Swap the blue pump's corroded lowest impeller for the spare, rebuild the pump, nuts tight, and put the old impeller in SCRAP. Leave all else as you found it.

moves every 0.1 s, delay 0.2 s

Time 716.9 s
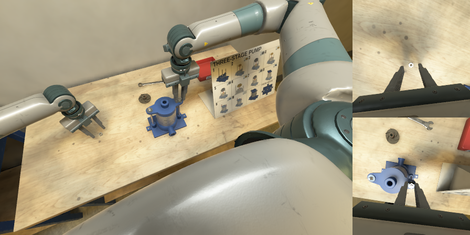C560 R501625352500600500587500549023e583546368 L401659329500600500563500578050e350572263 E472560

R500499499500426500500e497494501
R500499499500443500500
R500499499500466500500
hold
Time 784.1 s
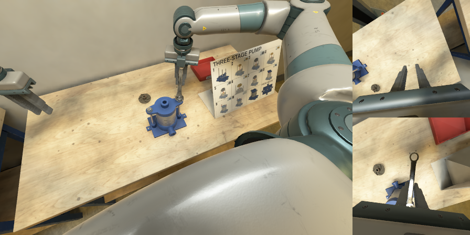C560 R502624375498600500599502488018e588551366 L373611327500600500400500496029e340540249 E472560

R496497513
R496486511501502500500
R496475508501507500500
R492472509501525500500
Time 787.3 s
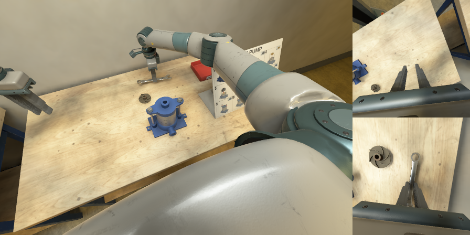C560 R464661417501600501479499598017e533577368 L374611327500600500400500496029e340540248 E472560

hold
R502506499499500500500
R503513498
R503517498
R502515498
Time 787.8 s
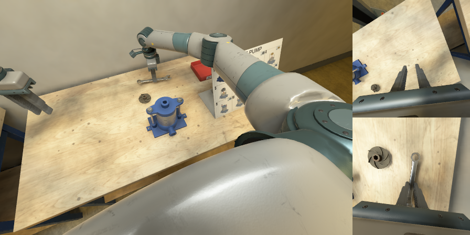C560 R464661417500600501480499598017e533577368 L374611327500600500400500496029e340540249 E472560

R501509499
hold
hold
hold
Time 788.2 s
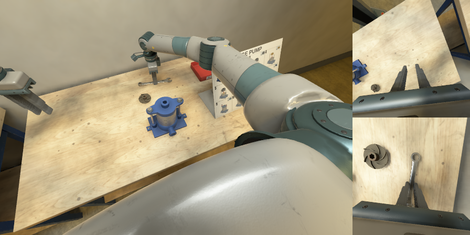C560 R465667417500600500480500598017e532579367 L374611327500600500400500496029e340540249 E472560

hold
R501500498500500501519
R501499498
hold
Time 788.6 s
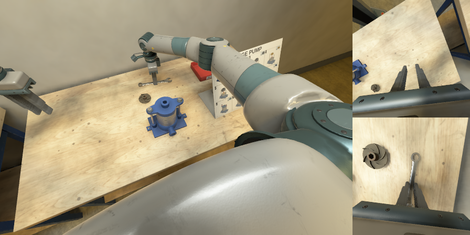C560 R465667417501600500480500598017e531579367 L374611327500600500400500496029e340540249 E472560

hold
R501492499
R501482499
R498470493500499500500
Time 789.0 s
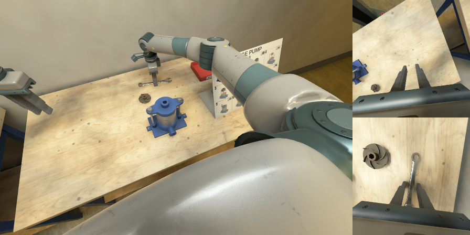C560 R465667416500600500480500598036e532580367 L374611327500600500400500496029e340540249 E472560

R494460481500497500500
R488462465500495500500
R483474449499493500500
R478488438499491500500
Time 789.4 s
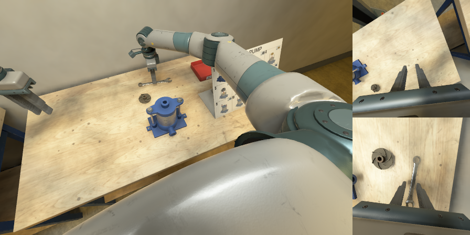C560 R464658414500600501478500598036e535576368 L374611327500600500400500496029e340540248 E472560

R476497433499490500500
R478501437499490500500
R482502449499492500500e490505497
R488502465499495500500
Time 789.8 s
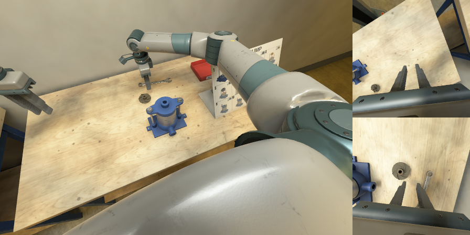C560 R456654395500600501469500595036e537575369 L374611327500600500400500496029e340540249 E472560

R494501480
hold
hold
R501499498
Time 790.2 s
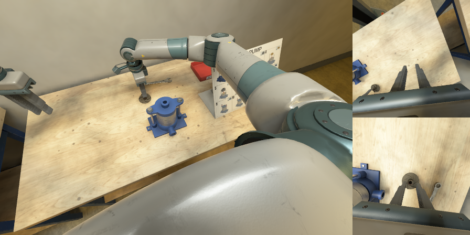C560 R452654384500600500464500593036e536577368 L374611327500600500400500496029e340540249 E472560

hold
R501500499
R501509499
R501519499
R501523499
R501520499
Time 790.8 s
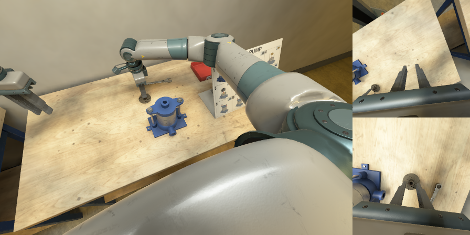C560 R452655384500600500464500593036e535577368 L374611327500600500400500496029e340540249 E472560

R501512499
hold
hold
hold
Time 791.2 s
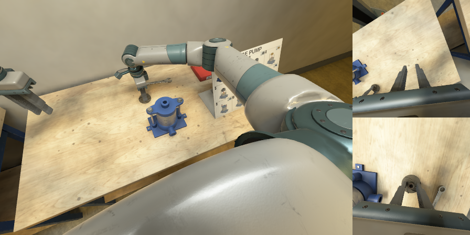C560 R452662384500600499464501593036e534581367 L374611327500600500400500496029e340540249 E472560

hold
hold
hold
R502499500
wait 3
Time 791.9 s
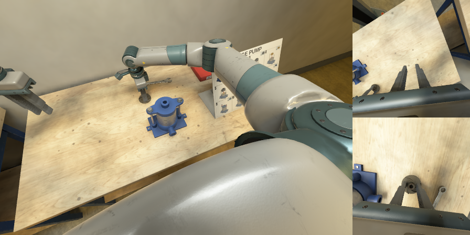C560 R452662384500600500464500593036e535581367 L374611327500600500400500496029e340540249 E472560

R501499499500500500464
hold
hold
hold
R501497500
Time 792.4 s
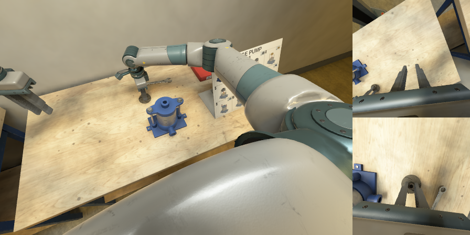C560 R452662384500600500464500593022e535581367 L374611327500600500400500496029e340540249 E472560

R501487500
R503474501
R510457505
R521448511
R537454521
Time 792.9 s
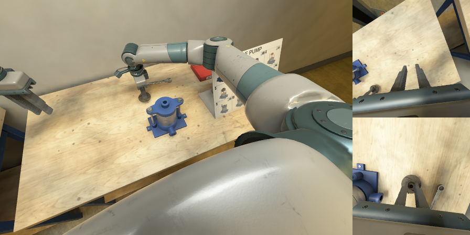C560 R452658384500600500464500593022e535580367 L374611327500600500400500496029e340540249 E472560

R552468530
R562485537
R567494541
R569500542
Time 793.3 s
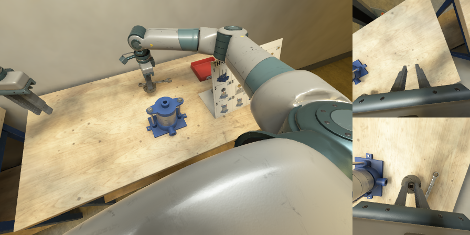C560 R464645391500600500464500593022e545572370 L374611327500600500400500496029e340540249 E472560

R570501542e548492497
R570502541e544492496
R570502542e540492495
R570502541
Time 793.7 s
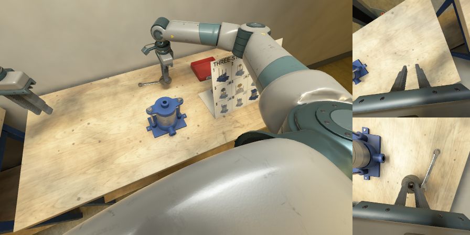C560 R485645404500600499464501593022e561570370 L374611327500600500400500496029e340540249 E472560

R569502542
R569502542
R569502542
R569501541
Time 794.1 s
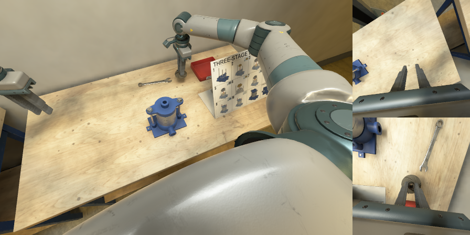C560 R508646418500600499464501593022e575567368 L373611327500600500400500496029e340540249 E472560

R569501541
R568501540
R565501538
R554501532
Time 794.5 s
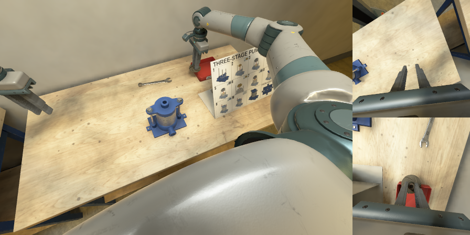C560 R530647431500600499464501593022e582566365 L373611327500600500400500496029e340540249 E472560

R540500524
R523499514
R511498506
hold
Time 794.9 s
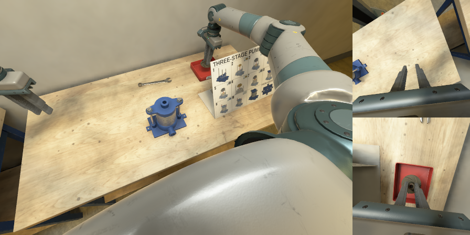C560 R547648441500600499464501593022e583566365 L373611327500600500400500496029e339540248 E472560

hold
hold
hold
hold
R499497498
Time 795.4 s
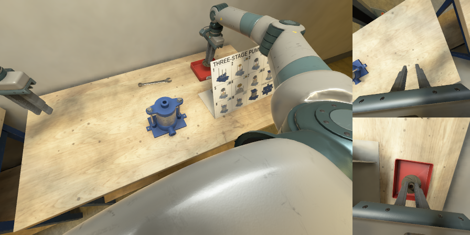C560 R548648442500600500464500593022e583566365 L373611327500600500400500496029e340540249 E472560

R498497498
hold
hold
R499498498
hold
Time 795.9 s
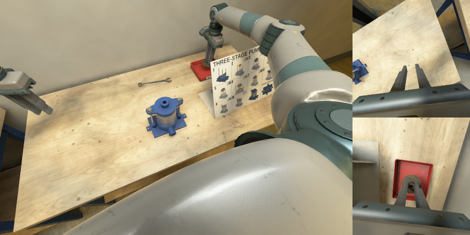C560 R548648442500600500464501593022e583566365 L373611327500600500400500496029e340540249 E472560

hold
R500508498
R500519498
R500528498
R500531498501500500500
R500526498
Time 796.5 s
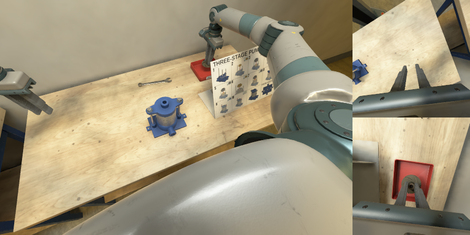C560 R548651442500600499464501593022e582567365 L373611327500600500400500496029e340540249 E472560

R499519498
R500510498
hold
R500500499
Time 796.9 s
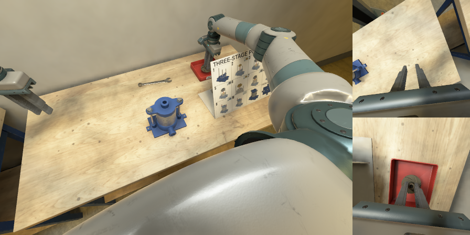C560 R548660442500600500464500593022e580571365 L373611327500600500400500496029e340540248 E472560

hold
hold
hold
R500499499500500500528
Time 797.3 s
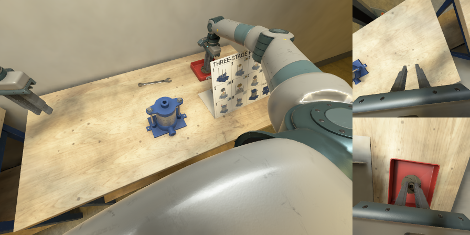C560 R548661442500600500464500593022e579572365 L373611327500600500400500496029e340540249 E472560

R500498499
hold
hold
R500493498
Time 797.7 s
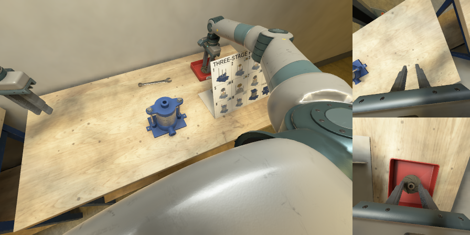C560 R548661442500600500464500593050e579572365 L373611327500600500400500496029e340540249 E472560

R500483498
R500467495
R500450490
R501439482
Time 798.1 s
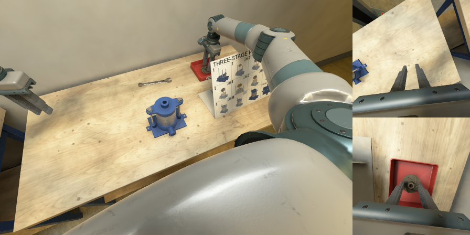C560 R548659442500600500464500593050e580571365 L373611327500600500400500496029e340540249 E472560

R501432474
R501432467
R501434465e532470490
R501442467
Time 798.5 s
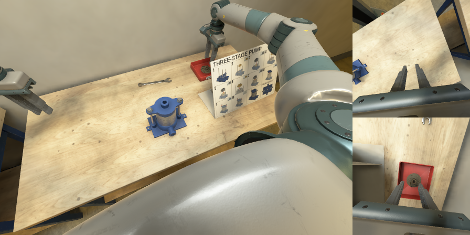C560 R548640437500600501464499593050e589563363 L373611327500600500400500496029e340540249 E472560

R500454473
R500468481
R500482489
hold
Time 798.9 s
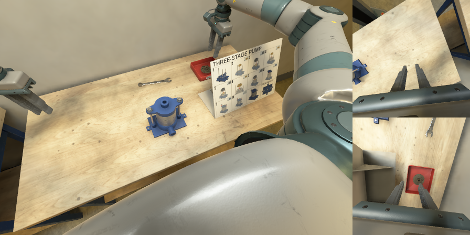C560 R548622428500600501464499593050e600554360 L373611327500600500400500496029e339540249 E472560

hold
hold
hold
hold
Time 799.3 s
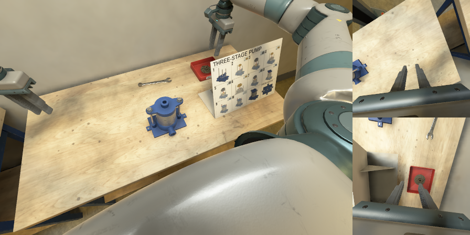C560 R548620426500600500464500593050e601553359 L373611327500600500400500496029e340540249 E472560

hold
hold
hold
hold
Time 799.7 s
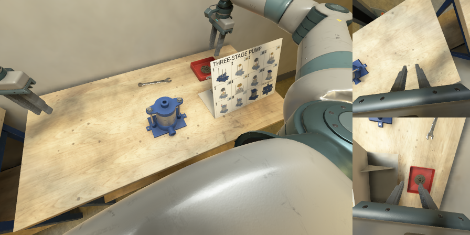C560 R548620426500600500464500593050e601553359 L373611327500600500400500496029e340540249 E472560

hold
hold
hold
hold
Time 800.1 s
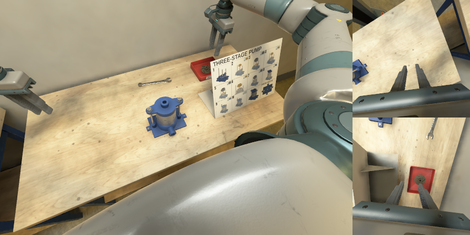C560 R548620426500600500464500593050e601553359 L373611327500600500400500496029e339540249 E472560

done
